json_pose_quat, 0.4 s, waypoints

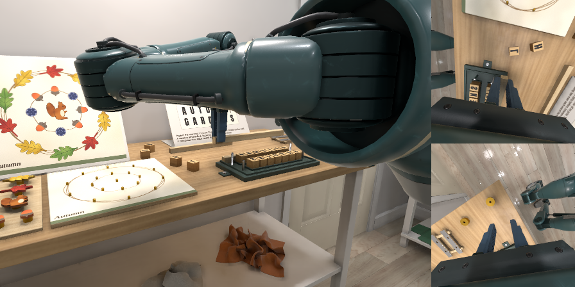R 343 -241 93, 1 -1 -100, -96 29 -1, 32. L 439 133 83, 1 0 -100, 100 -1 1, 14. Base. Camera -133 480 234, 83 -49 -25, -51 -86 2
{"right": {"position": [0.343, -0.241, 0.093], "rotation": [0.000, 0.594, -0.804, 0.006], "gripper": 0.032}, "left": {"position": [0.439, 0.133, 0.083], "rotation": [0.004, 0.711, 0.703, 0.001], "gripper": 0.014}, "base": [0.000, 0.000, 0.000]}

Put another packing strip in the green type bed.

{"right": {"rotation": [0.001, 0.594, -0.804, 0.006]}, "left": {"position": [0.393, 0.103, 0.061], "rotation": [0.004, 0.702, 0.712, -0.003], "gripper": 0.000}}
